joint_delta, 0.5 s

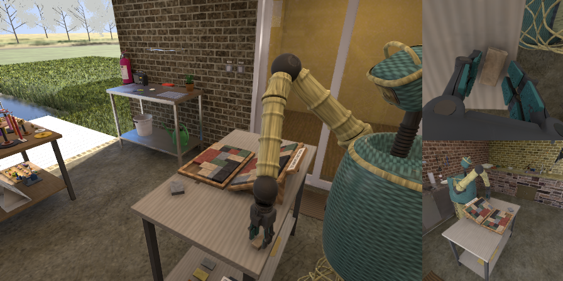R joints 134 -4 60 128 -63 -42 31, 384 176 39, 0 0 -100, -97 24 0, 46. Torso joints 566. Base. Camera 192 806 756, 49 -76 -43, -84 -54 -1

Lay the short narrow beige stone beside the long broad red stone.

R501494495501490506509475 B500500500
